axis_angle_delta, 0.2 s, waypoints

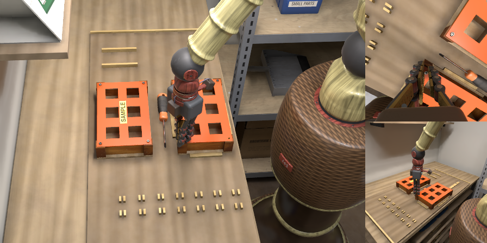R 483 -151 87, 0 0 -100, 20 -98 0, 8. Base. Camera 978 623 1208, -35 -55 -75, -87 48 5

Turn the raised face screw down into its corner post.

position: 0.0 -0.3 0.0; rotation: 0.00 0.00 -1.00 29.5; gripper: 0.6
base: 0.0 0.0 0.0
